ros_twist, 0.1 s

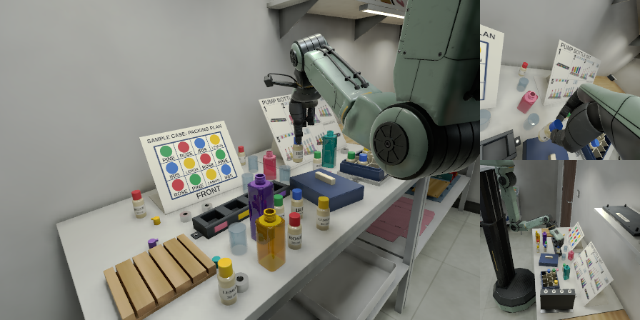R 540 -65 174, -1 1 -100, 88 -48 -1, 7, tips 20 38 148, 21 75 150, 8 54 76, -13 51 67. Base. Camera -135 324 378, 91 -26 -33, -30 -95 -7

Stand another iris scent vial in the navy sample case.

twist: {linear: {x: 0.030, y: -0.234, z: 0.029}, angular: {x: 0.03, y: 0.07, z: -0.07}}
gripper: {position: 0.000}
thumb: {thumb_x: 0.000, thumb_y: 0.000, thumb_z: 0.000}
index: {index_x: 0.000, index_y: 0.000, index_z: 0.000}
middle: {middle_x: 0.000, middle_y: 0.000, middle_z: 0.000}
ring: {ring_x: 0.000, ring_y: 0.000, ring_z: 0.000}
cmd_vel: {linear: {x: 0.000, y: 0.000}, angular: {z: 0.00}}
